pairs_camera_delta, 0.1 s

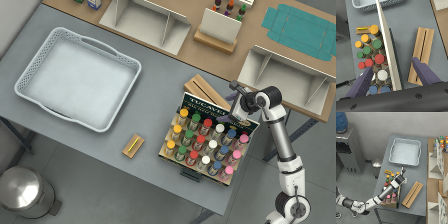R 209 -12 1419, -50 15 86, 40 -84 37, 82. Base. Camera 2494, 7 -37 -93

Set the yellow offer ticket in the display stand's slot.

position x=-8 y=-2 z=-42 rotation rx=+3.1 ry=+0.2 rz=+0.7 | base forward=+0 left=+0 turn_left=+0.0
